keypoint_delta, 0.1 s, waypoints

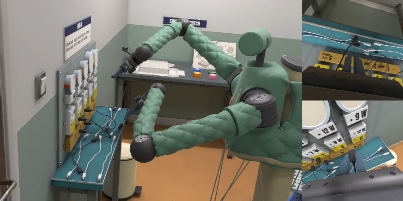R -151 540 1931, -68 71 20, 28 0 96, 17. L -63 730 1848, -70 71 4, -6 0 -100, 8. Base. Camera 1591, 3 33 94, 100 -8 0

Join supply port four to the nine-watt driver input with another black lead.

R499464445502501480485501451 L502500499500499496501499505 B500500500
